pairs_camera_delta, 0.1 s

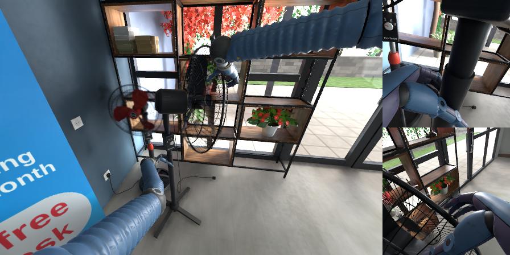R 133 -234 741, -31 22 92, 95 -1 32, 97, tips 15 -8 144, 24 105 142, 6 104 142, -10 100 137. L -165 283 1222, 78 41 47, 25 49 -84, 51, tips 13 4 144, 22 -60 140, 6 -64 142, -11 -64 138. Camera 1477, 0 -87 -49

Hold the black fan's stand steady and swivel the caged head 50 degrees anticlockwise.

R: position x=+4 y=-4 z=+9 rotation rx=+0.4 ry=-1.3 rz=-0.7 grip=-16 thumb thumb_x=+0 thumb_y=+5 thumb_z=+0 index index_x=+0 index_y=-3 index_z=+1 middle middle_x=+0 middle_y=-1 middle_z=+0 ring ring_x=+0 ring_y=+0 ring_z=+0 | L: position x=+1 y=-1 z=+2 rotation rx=-0.5 ry=+0.3 rz=+0.0 grip=-14 thumb thumb_x=+2 thumb_y=-26 thumb_z=+3 index index_x=-1 index_y=+9 index_z=-3 middle middle_x=+0 middle_y=+6 middle_z=-2 ring ring_x=+1 ring_y=+6 ring_z=-2
